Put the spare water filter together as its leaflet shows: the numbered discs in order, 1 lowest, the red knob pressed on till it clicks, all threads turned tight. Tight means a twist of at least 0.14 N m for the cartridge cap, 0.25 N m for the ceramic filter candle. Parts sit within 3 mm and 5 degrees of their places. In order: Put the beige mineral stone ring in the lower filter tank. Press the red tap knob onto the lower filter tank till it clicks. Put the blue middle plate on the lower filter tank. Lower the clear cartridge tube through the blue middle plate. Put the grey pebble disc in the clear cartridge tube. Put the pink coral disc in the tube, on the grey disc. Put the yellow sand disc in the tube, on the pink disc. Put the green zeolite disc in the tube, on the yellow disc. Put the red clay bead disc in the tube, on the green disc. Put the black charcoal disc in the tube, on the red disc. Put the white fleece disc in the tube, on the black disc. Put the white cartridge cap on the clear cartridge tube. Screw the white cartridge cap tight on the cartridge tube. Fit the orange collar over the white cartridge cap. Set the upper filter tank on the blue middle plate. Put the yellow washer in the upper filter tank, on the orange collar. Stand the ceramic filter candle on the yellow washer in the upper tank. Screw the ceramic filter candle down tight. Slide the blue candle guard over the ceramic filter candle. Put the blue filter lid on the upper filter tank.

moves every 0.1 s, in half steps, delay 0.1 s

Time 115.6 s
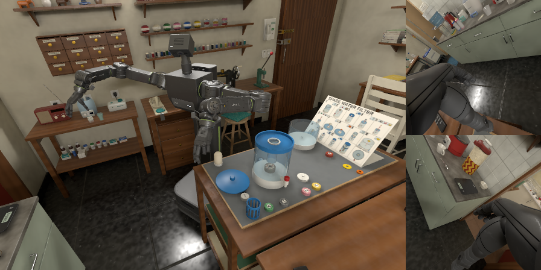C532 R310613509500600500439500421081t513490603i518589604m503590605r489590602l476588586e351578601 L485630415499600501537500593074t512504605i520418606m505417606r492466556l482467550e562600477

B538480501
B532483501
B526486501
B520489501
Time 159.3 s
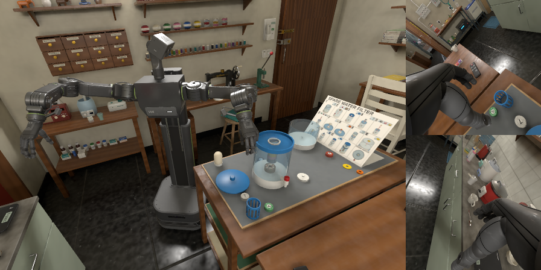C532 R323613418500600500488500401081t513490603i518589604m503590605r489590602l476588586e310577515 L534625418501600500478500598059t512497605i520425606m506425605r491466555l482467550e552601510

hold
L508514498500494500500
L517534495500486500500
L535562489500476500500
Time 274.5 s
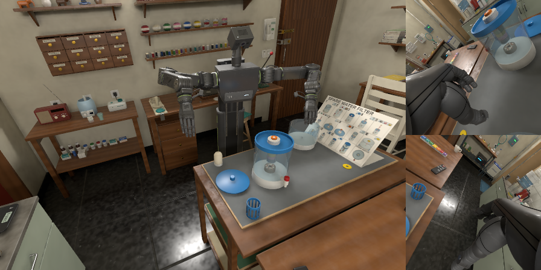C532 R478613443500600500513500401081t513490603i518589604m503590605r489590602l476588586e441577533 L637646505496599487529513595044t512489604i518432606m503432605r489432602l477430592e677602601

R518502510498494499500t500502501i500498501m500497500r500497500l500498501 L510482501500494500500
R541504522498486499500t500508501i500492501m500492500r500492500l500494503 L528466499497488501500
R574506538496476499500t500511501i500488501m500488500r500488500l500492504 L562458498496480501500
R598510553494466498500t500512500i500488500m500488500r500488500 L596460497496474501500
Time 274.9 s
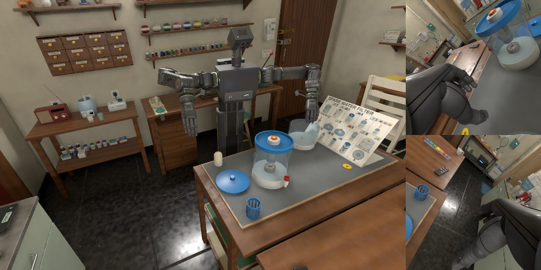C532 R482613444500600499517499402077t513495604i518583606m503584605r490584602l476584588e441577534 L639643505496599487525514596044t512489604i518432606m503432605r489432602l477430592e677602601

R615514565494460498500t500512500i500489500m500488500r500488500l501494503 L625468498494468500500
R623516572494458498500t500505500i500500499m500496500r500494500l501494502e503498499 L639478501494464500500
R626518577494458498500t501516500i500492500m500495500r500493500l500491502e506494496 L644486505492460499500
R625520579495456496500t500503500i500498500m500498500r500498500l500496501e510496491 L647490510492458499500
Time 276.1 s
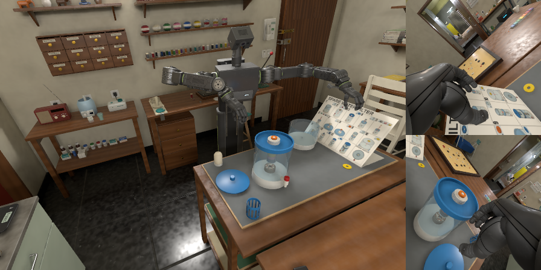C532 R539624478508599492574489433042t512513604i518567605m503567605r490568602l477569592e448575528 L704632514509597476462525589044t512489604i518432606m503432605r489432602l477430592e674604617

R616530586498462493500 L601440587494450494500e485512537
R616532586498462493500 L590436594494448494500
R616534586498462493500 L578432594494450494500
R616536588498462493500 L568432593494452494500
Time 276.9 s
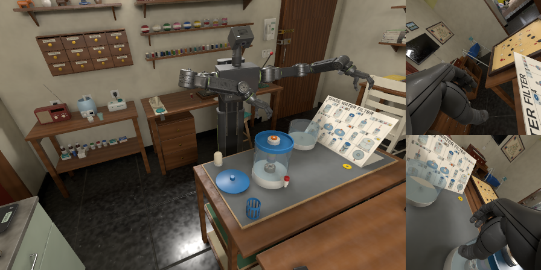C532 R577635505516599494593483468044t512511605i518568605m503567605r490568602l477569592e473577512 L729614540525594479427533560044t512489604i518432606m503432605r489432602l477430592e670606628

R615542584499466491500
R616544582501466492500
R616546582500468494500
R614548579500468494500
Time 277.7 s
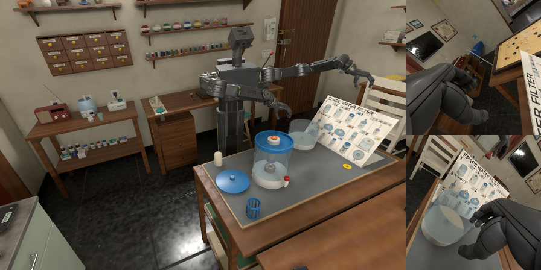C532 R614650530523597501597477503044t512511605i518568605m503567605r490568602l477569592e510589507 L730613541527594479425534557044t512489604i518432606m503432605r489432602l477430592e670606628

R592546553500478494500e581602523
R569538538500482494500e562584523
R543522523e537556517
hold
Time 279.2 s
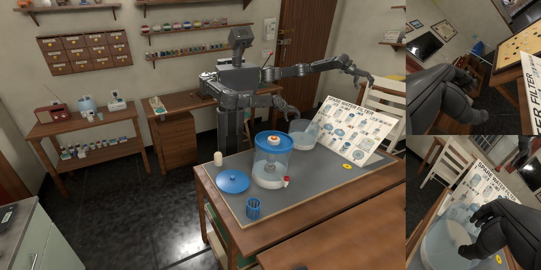C532 R630658539526597504595474516044t512511605i518568605m503567605r490568602l477569592e526607511 L730613541527594479426534557044t512489604i518432606m503432605r489432602l477430592e670606628

hold
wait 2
R497512501t500505500i500495500m500495500r500495500l500496500e501522503
R497528501e496548505
R496546501t500505500i500495500r500495500l500496500e495570509
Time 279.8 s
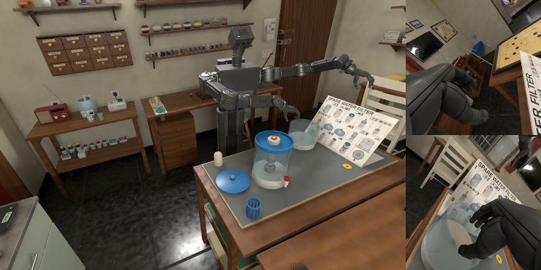C532 R630659539526597504595474516040t512513605i518565605m503565605r490566602l477567592e526608511 L730613541527594479426534557044t512489604i518432606m503432605r489432602l477430592e670606628

R495560502t500505500i500495500m500496500r500495500l500496500e495578513
R495568502t500504500i500496500m500496500r500495500l500496500e496582518
R497570503500500500500t500505499m500499500l500496500e496586524
R497568501t502520495i500489498m500495499l500498500e497582527
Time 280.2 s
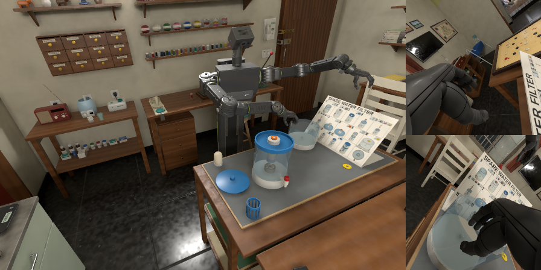C532 R630669539526597505595474516029t512518605i518560605m503560605r490560602l477562592e525619512 L730613541527594479426534557044t512489604i518432606m503432605r489432602l477430592e670606628

R497564501t500505499i500497499m500499500e497574528
R497552501t501513496i500492498m500495499e499554523
R497538501t499490502i500505501m500501501
hold
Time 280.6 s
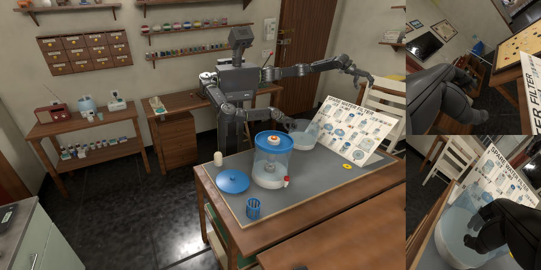C532 R630678539526597505595474516011t513531602i518552604m503557604r490559602l477561592e524631516 L730613541527594479426534557044t512489604i518432606m503432605r489432602l477430592e670606628

Rt499488503
Rt500495501
Ri500501500
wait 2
R497500503t500503500i500498500m500497500r500497500l500497500
R499502504t500505500i500496500m500495500r500495500l500495500
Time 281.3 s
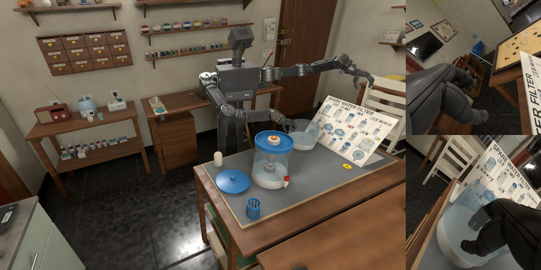C532 R630680539526597505595474516026t513520604i518558605m503558605r490559602l477561592e524633517 L730613541527594479426534557044t512489604i518432606m503432605r489432602l477430592e670606628

Ri500496500m500495500r500495500
Rt500504500i500496500m500495500r500495500l500495500
Rt500504500i500495500m500495500r500495500l500495500
R497498501t500504500m500495500r500495500l500495500
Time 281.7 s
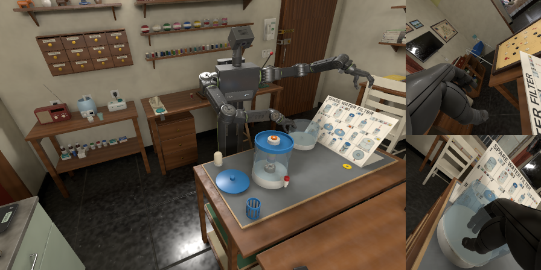C532 R630681539526597505595474516016t513525604i518554605m503552605r490553602l477555592e524634517 L730613541527594479426534557044t512489604i518432606m503432605r489432602l477430592e670606628

Rt500504500i500495500m500494500r500494500l500494500
Rt500504500i500495500m500494500r500494500l500494500
Rt500504500i500501500m500494500r500494500l500494500
Rt500501500i500500499m500497500r500495500l500495500
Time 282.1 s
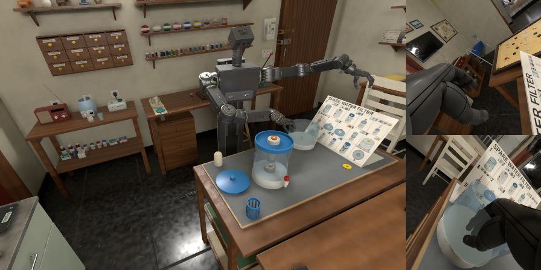C532 R630681539525597505595474516005t513529605i518548606m503545606r490546603l476548592e524634517 L730613541527594479426534557044t512489604i518432606m503432605r489432602l477430592e670606628

R497498501500500500500t501515494i499492497m500497498
Rt503526487i499484494m500495496
Rt502519492i499489496m500497497
Rt502520491i500489496m500496498
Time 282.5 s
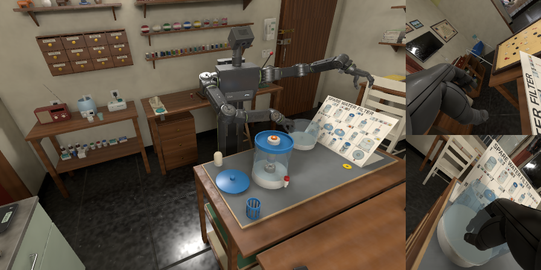C532 R630681539525597505595475516000t514533603i517546604m503542604r490542603l476544592e524633517 L730613541527594479426534557044t512489604i518432606m503432605r489432602l477430592e670606628

Rt502523488i500487494m501495497
Rt502525487i500486494m501494497
Rt503528484i498484492m501493496l501498499
R497496503t502527485i497485493m500494496
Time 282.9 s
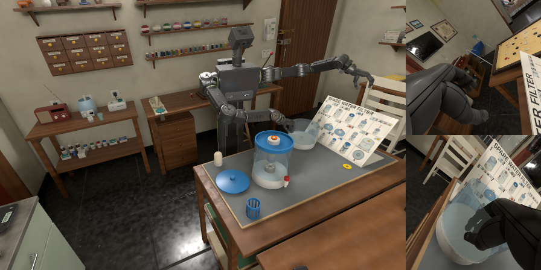C532 R630681539525597505595475516000t514533603i520546605m504542604r490542603l477544592e524633517 L730613541527594479426534557044t512489604i518432606m503432605r489432602l477430592e670606628

R496482501t501525487i496487494m500495497
R493464496501502498500i496486494
R480444478500510500500
R467428461500518500500
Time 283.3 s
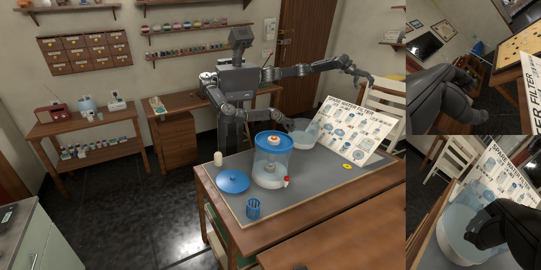C532 R630678538524597505596475516000t514533603i516546604m503542604r490542603l477543592e524632517 L730613541527594479426534557044t512489604i518432606m503432605r489432602l477430592e670606628

R455408447498524499500t502528484i501486493m501494496
R449390440498530499500t503531481i501484492m501492496
R449378440498534499500t503534478i501482490m501491495
R450372443500536500500
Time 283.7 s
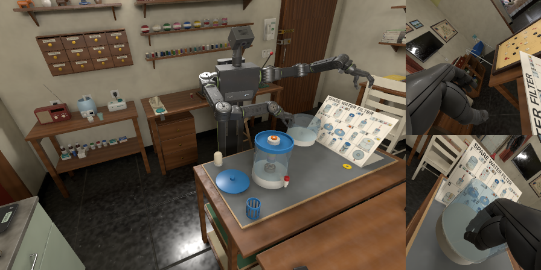C532 R623664530524597501597476503000t515534603i518545604m503542604r490542603l477543592e517627512 L730613541527594479426534557044t512489604i518432606m503432605r489432602l477430592e670606628

R452368448500536500500l499498499
R452366450500538500500e471440480
R451366452500540500500
R450366453499540502500
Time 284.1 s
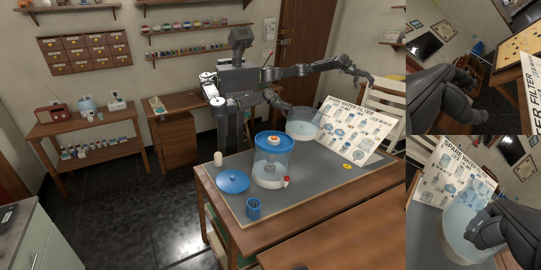C532 R616644521522597497596478483000t515534603i517545604m502541604r490541602l477543591e511617508 L730613541527594479426534557044t512489604i518432606m503432605r489432602l477430592e670606628

R445368450499542502500e475408485
R442372448499542502500t501533478e462378489 Le501502498
R434382439499542502500e449370495
R426392432499544502500e437366504
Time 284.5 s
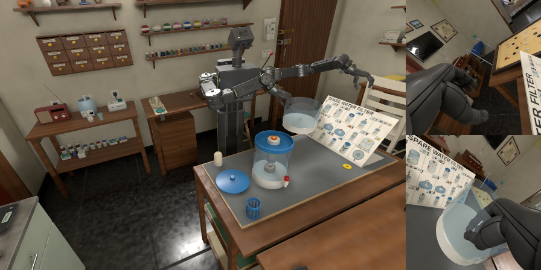C532 R607624513519598493590479462000t515534603i517545604m502541604r490541602l477542591e506604505 L730613541527594479425534557044t512489604i518432606m503432605r489432602l477430592e670607628

R415412420499544502500e429394510
R410430412500546500500e427412515
R403450406500546500500t500532479m502491494e426432517
R403466401501548503500e428440520
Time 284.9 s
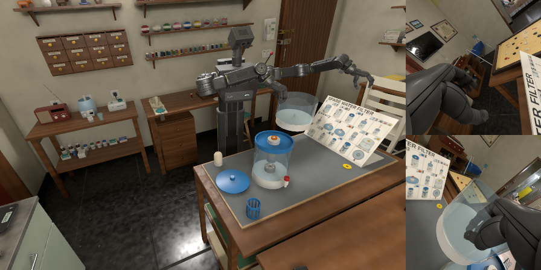C532 R595611499516598489578481441000t515534603i517545604m502541604r490541602l477543591e496586506 L730613541527594479426534557044t512489604i518432606m503432605r489432602l477430592e670606628

R403482401501548503500e436452520
R406494404501546503500t499532479m500492495l499499500e445470517
R422502420499538502500e458488511
R439506439500530500500e470498507
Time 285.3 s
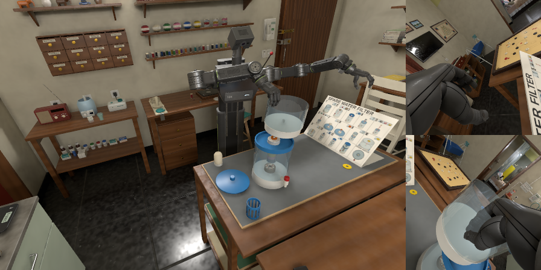C532 R579609483511599487561483423000t515534603i517545604m506542604r490541602l477543591e485578509 L730613541527594479426534557044t512489604i518432606m503432605r489432602l477430592e670606628

R462506464498518499500
R481500483498510499500
hold
R496496501i499482491m498492495l501499500
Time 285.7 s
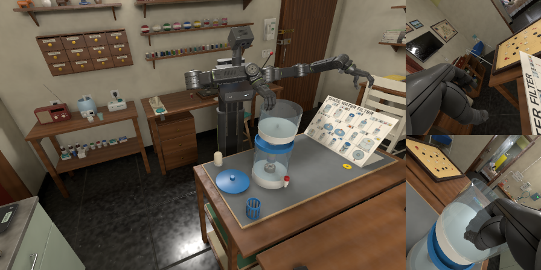C532 R574610477510599487553484417000t515534603i517545604m506542604r490541602l477543592e481578510 L730613541527594479426534557044t512489604i518432606m503432605r489432602l477430592e670606628

R497498503496500501500
hold
Rt499532479i499482490m501491494l500497499
hold
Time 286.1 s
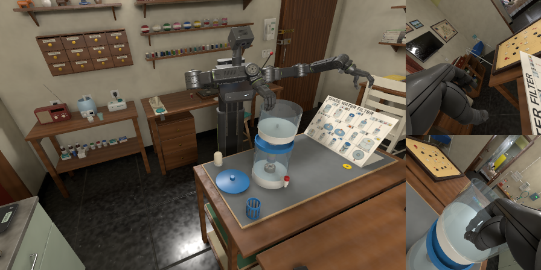C532 R573610477509599486553483417000t514534603i517545604m502542604r490541602l477543592e481578510 L730613541527594479426534557044t512489604i518432606m503432605r489432602l477430592e670606628

hold
R493504502499500497500m498493496l500499499
R487514500
R485524499499500496500
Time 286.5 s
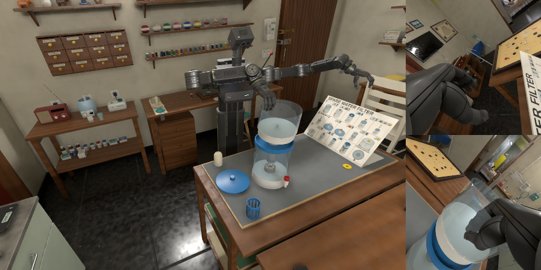C532 R573610477509599486552483417000t515534603i518545604m506542604r490541602l477543592e481578510 L730613541527594479426534557044t512489604i518432606m503432605r489432602l477430592e670606628

R487530500t498532479i499483491m498492495l501497499
R490528503
R493524502
R497520501496500499500t498531480i500482490m500491495
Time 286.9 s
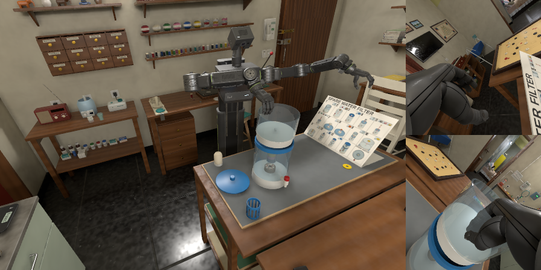C532 R572615476511598486552483416000t514534603i516545604m504542604r490541602l477542591e478581509 L730613541527594479426534557044t512489604i518432606m503432605r489432602l477430592e670606628

R498518499
R497520503492500499500
R495522509488500498500
R495524513484500497500
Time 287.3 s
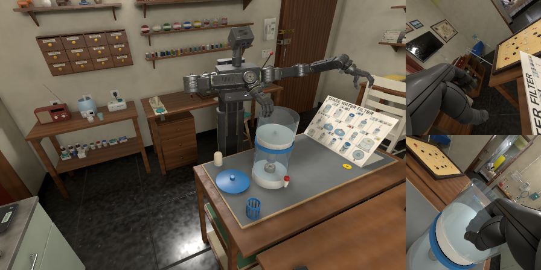C532 R572619476511598484552481417000t514534603i517545604m507542604r490541602l477543591e478583509 L730613541527594479426534557044t512489604i518432606m503432605r489432602l477430592e670606628

R497522516484500497500
R496516511
R497510508
hold
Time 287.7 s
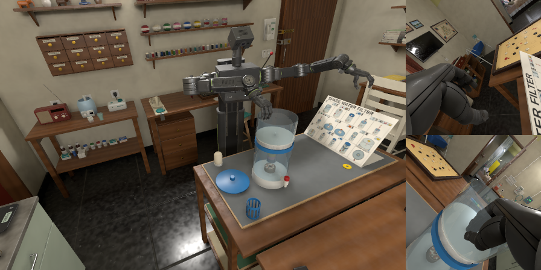C532 R571623478512597478552475418000t514534603i517545604m507542604r490541602l477543591e477585509 L730613541527594479426534557044t512489604i518432606m503432605r489432602l477430592e670606628

Rt498532480i499483492
hold
hold
Lt500501500i499499500m500501500
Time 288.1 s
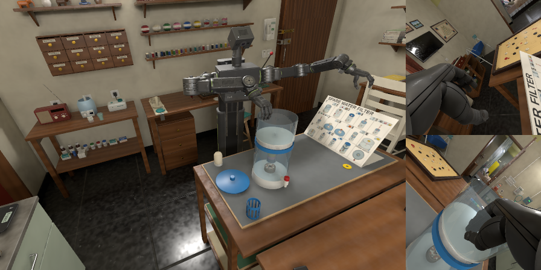C532 R571623478512597478552475418000t514534603i518545605m507542604r490541602l477543591e477585509 L730613541527594479426534557044t512489604i518432606m503432605r489432602l477430592e670606628

Lt500505501i499494501m500508498r500505498l500502500
Lt500513501i497487501m501524482r501520490l502515498
Lt501515500i496482498m502529466r502533471l505532486
Ri498483491m498490494l502497499 Lt500515499i496488498m501519466r502527459l506535468
Lt500511498i498492498m501508478r501513465l503521463
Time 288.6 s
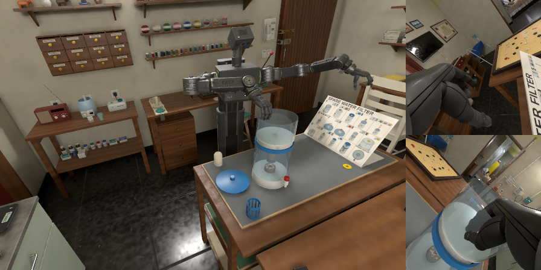C532 R571623478512597478552475418000t514534603i518545605m507542604r490541602l477543591e477585509 L730613541527594479426534557050t512500605i515419606m504456588r490453591l479447589e670606628

Li499496499l500506473
Rm502493496 Lm500501494r500500494l500500490
Lm500500496
R497500503500500500500t498517492i499491496m501497498l500498499 L498500493t500493501i500506501l501499498
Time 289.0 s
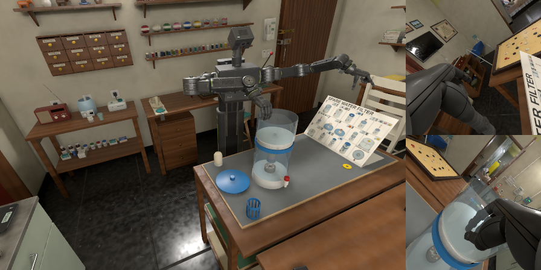C532 R571623478512597478552475418000t514534603i518545605m502542604r490541602l478543592e477585509 L730613541527594479426534557060t512510603i513412604m505464565r491466556l481468552e670606628

Rt499500500i500499500m499499500l499500500 L501506473t500490498i500511496
R497498501t500499500i500501500m498500500r500501500l500501500 L502516446501502503500t500487493i500511494
Rt499499500i500502500m499501500r500502500l500502500 L502528414502504505500t500487488i500511488
Rt499499499i500502499m499502499r500503500l500502500 L495540391502506505500t501491495i500504499r500500499
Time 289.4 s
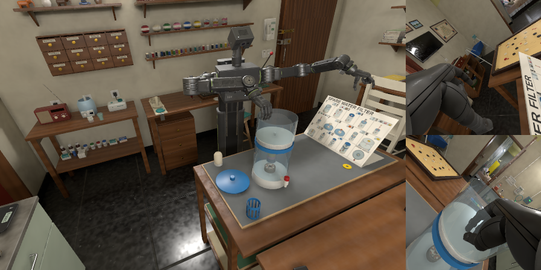C532 R571623478512597478552475418000t515532604i519546605m502542604r490542602l477543592e477585509 L730614538526594479425534558044t513500602i513423602m505463563r492466556l482467550e671605625

Rt499498500i500502500m499503500r500504500l500503500 L488550380502508505500t500494499i500506498m500500498r500500498l500500498
Rt498493500i500508500m499510500r500510500l500510500 L476558378502508505500t500499497i500502496m501500500r500499500l500501500
Rt498492501m500510501r500508500 L465564380502510507500t499499498i500501498m501500500l500501500
R497488503i499505501m501508501 L454570387504510508500t500497498i500502500m500500499r500500499l500500499
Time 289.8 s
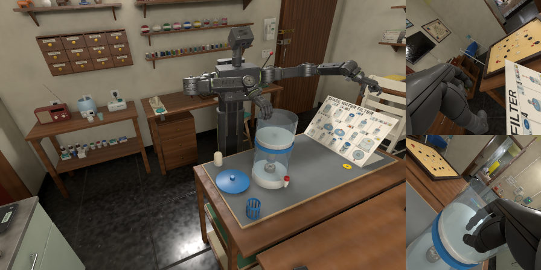C532 R571623478512597478552475418007t514529603i519550605m501547604r489546602l478548592e477585509 L729622519522595480427530561031t513491596i513431596m505463562r492466555l482467549e676602612

R497468503t499498501r500505500l499505500 L443576394503510510500t500501498i500500498m499500500r500500501l500499500
R497442503l499503500 L435582406503510510500t500501500i500501498r500501500
R497414501t500501500m502501500 L427588416503512510500t500498500i500503498m500500499r500500499l500500499
R493408502m502500500 L422592427505512510500t500501499i500498500m500500501r500500501l500500501
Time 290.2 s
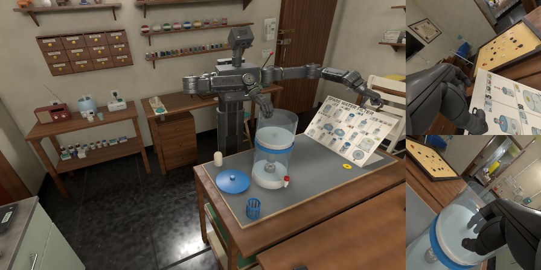C532 R571619478512597478552475418019t512523604i518555606m502554605r489554602l477556592e477583509 L721634502516597481429525566031t513490593i513431593m505463562r492466555l482467550e678601599

R483416500500502500500 L419598434505512510500t500501498i500498498r500500501
R460436495502504501500e475466519 L419602441507514511500r500500501
R429454486504506501500e447464531 L419606445507514511500i500499499
R398474476506510502500e426476536 L423608448507514511500e490512431
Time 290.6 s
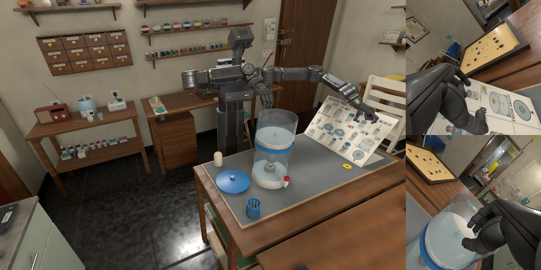C532 R569606477512597478551475418019t513524604i518555606m503555605r489555602l477557592e476577511 L709650490510598483432519571032t513491592i513430592m505463562r492466556l482467550e677602589

R379492469506512502500e415496539 L426612449507514511500
R371510464508514503500e411516537 L435614450506516513500
R369528462507514504500 L441618450508516513500
R372540460509516505500 L452620450508516513500
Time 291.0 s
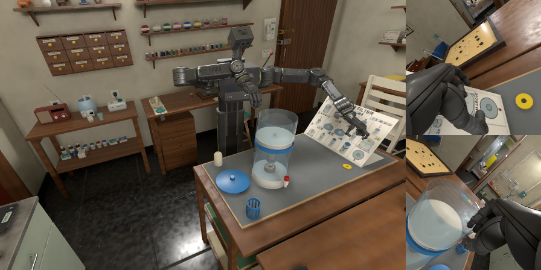C532 R552604473510598480547478414019t513524604i518555606m504554605r489555602l477557592e462575517 L697668482502599487437512577032t513491591i513430592m505463563r492466556l482467550e676605578

R374552461509516505500 L461620448509516511500
R377560464509516503500 L471606454508516509500
R378566467509516503500 L483588464506512508500
R379572469509516503500 L491558478504508506500
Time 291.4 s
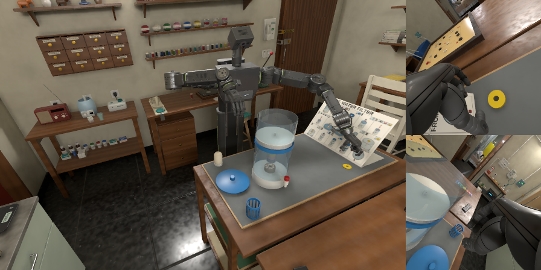C532 R533611466506599484540483410019t513524604i518555606m504554605r489555602l477557592e450581523 L690687473494600492444503583032t513491591i513430592m505463563r492466556l482467550e670612564

R383576472509518505500 L495532490
R384578475509518505500 L497512497500502500500
R385582478509518503500
R386582480509518503500
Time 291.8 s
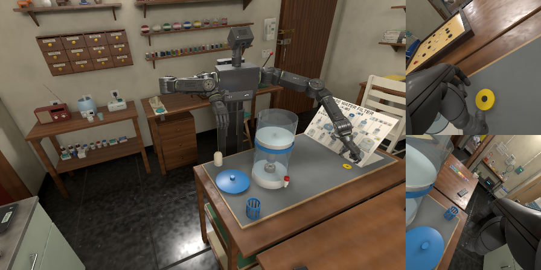C532 R514623461503599489531489406019t513524604i518555606m504554605r489555602l477557592e441589530 L689695471491599495447500585032t513491591i513430592m505463563r492466556l482467550e667617559

R386584482510518501500
R388584487510518501500
R391582492510518501500
R404572497509518503500
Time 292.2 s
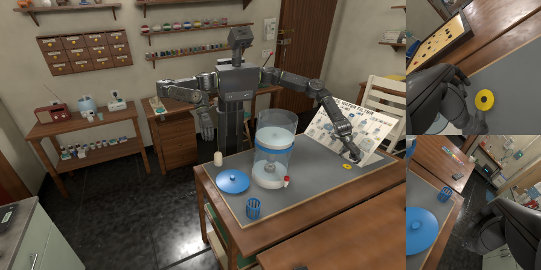C532 R496637458502600495522494403019t513524604i518555606m504554605r489555602l477557592e434595536 L689695470492599494447500585032t513491591i513430592m505463563r492466556l482467550e667617558

R422558501508514503500
R446540503506510502500
R470520502
R486508504
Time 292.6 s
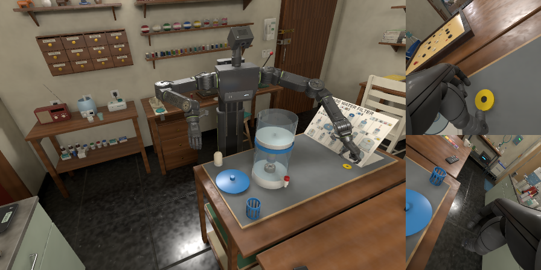C532 R482647457501600499514499401019t513524604i518555606m504554605r489555602l477557592e431598541 L689695470492599494447500585032t513491591i513430592m505463563r492466556l482467550e667617558

hold
hold
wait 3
R502498501
hold
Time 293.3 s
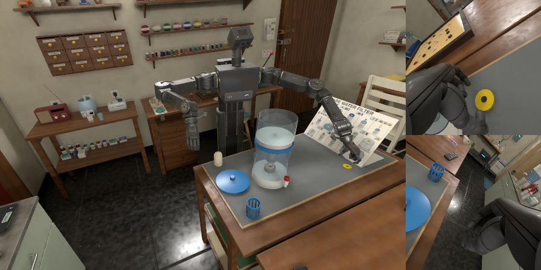C532 R481648458500600500513500401019t513524604i518555606m504554605r489555602l477557592e431599541 L689695470492599494447500585032t513491591i513430592m505463563r492466556l482467550e667617558

hold
hold
hold
L500510494
L501524485
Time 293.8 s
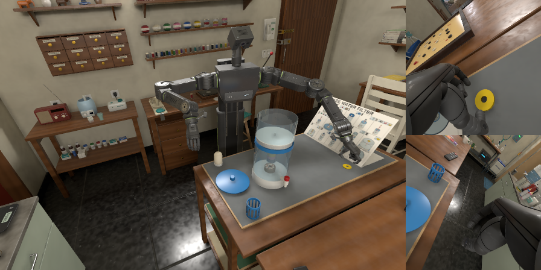C532 R481648458500600500513500401019t513524604i518555606m504554605r489555602l477557592e431599541 L689695470492599494447500585032t513491591i513430592m505463563r492466556l482467550e667617558

R499498502 L501538485502500501500
L499544491
L499542497
L500532500
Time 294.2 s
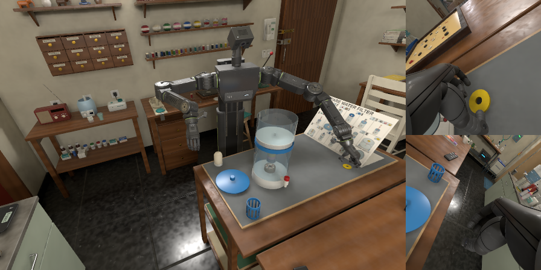C532 R481648457500600500513500401019t513524604i518555606m504554605r489555602l477557592e431599541 L689701468491599495447499585032t513491591i513430592m505463563r492466556l482467550e663621554

L499520502
hold
hold
hold
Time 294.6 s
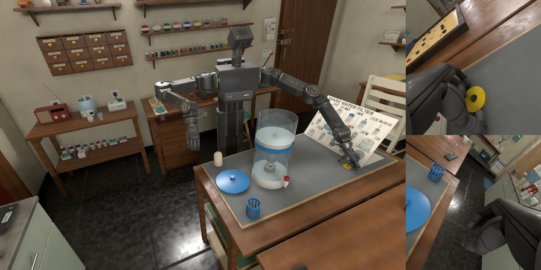C532 R481648458500600500513500401019t513524604i518555606m504554605r489555602l477557592e431599541 L689704468491599495447499585032t513491591i513430592m505463563r492466556l482467550e661624552

hold
Lt500496499i500505499
hold
hold
Lt501495500i501505500
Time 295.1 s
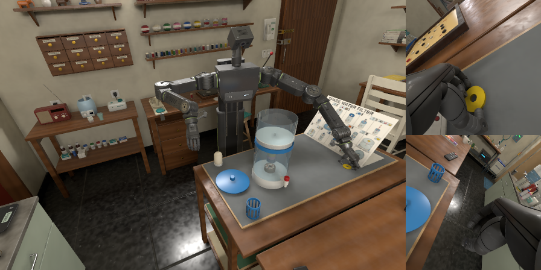C532 R481648458500600500513500401019t513524604i518555606m504554605r489555602l477557592e431599541 L689704468491599495447499585027t513488590i513434591m505463563r492466556l482467550e660624552

hold
Li501505500
Lt500501500i500501500
Lt499499499i500503499m500500499r500500499l501500499
Lt500495499i501505499m500500497r500500497l501500498
